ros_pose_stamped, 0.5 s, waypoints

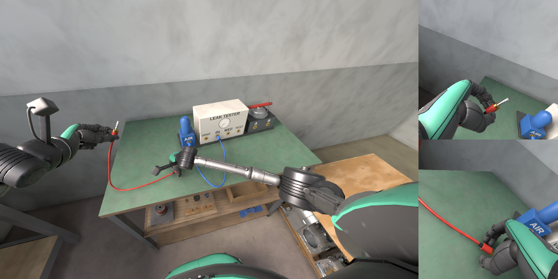R 492 17 835, -1 6 -100, 96 26 1, 27, tips 15 26 124, 24 68 126, 6 68 125, -10 41 66, -22 40 59. L 502 184 1084, 48 -63 -61, -79 -61 0, 10, tips 15 -34 124, 24 -59 125, 7 -60 124, -10 -43 56, -22 -42 51. Base. Camera 104 -22 1384, 70 -20 -69, -26 -96 1
right_pose: {position: {x: 0.4922, y: 0.0174, z: 0.8354}, orientation: {x: -0.607, y: -0.794, z: -0.021, w: 0.020}}
right_gripper: {position: 0.0274}
right_thumb: {thumb_x: 0.0147, thumb_y: 0.0257, thumb_z: 0.1243}
right_index: {index_x: 0.0235, index_y: 0.0681, index_z: 0.1255}
right_middle: {middle_x: 0.0064, middle_y: 0.0680, middle_z: 0.1254}
right_ring: {ring_x: -0.0100, ring_y: 0.0407, ring_z: 0.0662}
right_little: {little_x: -0.0216, little_y: 0.0395, little_z: 0.0593}
left_pose: {position: {x: 0.5015, y: 0.1837, z: 1.0840}, orientation: {x: 0.805, y: -0.398, z: 0.395, w: 0.193}}
left_gripper: {position: 0.0099}
left_thumb: {thumb_x: 0.0148, thumb_y: -0.0345, thumb_z: 0.1236}
left_index: {index_x: 0.0239, index_y: -0.0590, index_z: 0.1252}
left_middle: {middle_x: 0.0066, middle_y: -0.0598, middle_z: 0.1245}
left_ring: {ring_x: -0.0100, ring_y: -0.0433, ring_z: 0.0557}
left_little: {little_x: -0.0218, little_y: -0.0415, little_z: 0.0508}
base: {forward: 0.0000, left: 0.0000, turn_left: 0.000}

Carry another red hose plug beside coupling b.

right_pose: {position: {x: 0.4922, y: 0.0177, z: 0.8322}, orientation: {x: -0.607, y: -0.794, z: -0.021, w: 0.019}}
right_thumb: {thumb_x: 0.0147, thumb_y: 0.0249, thumb_z: 0.1244}
right_index: {index_x: 0.0235, index_y: 0.0686, index_z: 0.1256}
right_middle: {middle_x: 0.0062, middle_y: 0.0678, middle_z: 0.1253}
right_little: {little_x: -0.0214, little_y: 0.0395, little_z: 0.0595}
left_pose: {position: {x: 0.5013, y: 0.1841, z: 1.0840}, orientation: {x: 0.805, y: -0.398, z: 0.395, w: 0.193}}
left_gripper: {position: 0.0000}
left_thumb: {thumb_x: 0.0165, thumb_y: -0.0490, thumb_z: 0.1186}
left_index: {index_x: 0.0225, index_y: -0.0514, index_z: 0.1227}
left_middle: {middle_x: 0.0060, middle_y: -0.0533, middle_z: 0.1220}
left_ring: {ring_x: -0.0102, ring_y: -0.0435, ring_z: 0.0555}
left_little: {little_x: -0.0214, little_y: -0.0415, little_z: 0.0508}
base: {forward: 0.0001, left: 0.0002, turn_left: 0.000}
